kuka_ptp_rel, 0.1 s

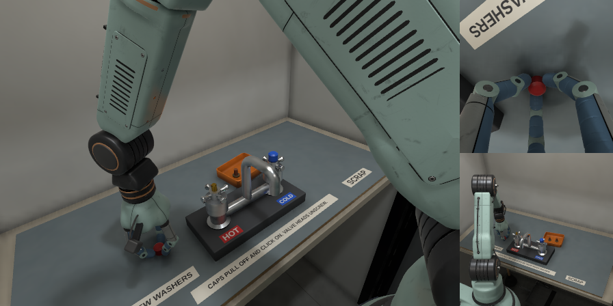R joints -27 27 113 -7 33 3, 386 207 29, 0 0 -100, 86 50 0, 19, tips 0 -16 147, 15 9 148, -17 9 148. Torso joints 279. Base. Camera -1 254 456, 72 -47 -51, -58 -81 -8

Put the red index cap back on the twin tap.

PTP_REL {A1 0.00, A2 -0.16, A3 0.02, A4 0.03, A5 0.13, A6 -0.04}
GRIP(1.0)
SET_thumb({thumb_x 0.0, thumb_y 6.1, thumb_z -3.6})
SET_index({index_x -7.7, index_y -4.2, index_z -5.6})
SET_middle({middle_x 7.6, middle_y -4.6, middle_z -5.2})
